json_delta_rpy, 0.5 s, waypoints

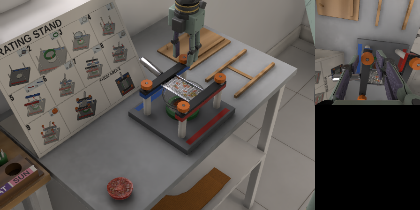R 614 191 144, 0 0 -100, -92 -40 0, 42. Base. Camera -204 772 882, 63 -38 -68, -51 -86 0

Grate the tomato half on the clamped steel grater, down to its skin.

{"arm": {"position": {"x": -16.2, "y": 17.9, "z": 25.5}, "rotation": {"roll": -3.3, "pitch": -1.4, "yaw": 5.3}, "grip": 0.42}, "base": {"forward": 0.1, "left": -0.1, "turn_left": 0.0}}
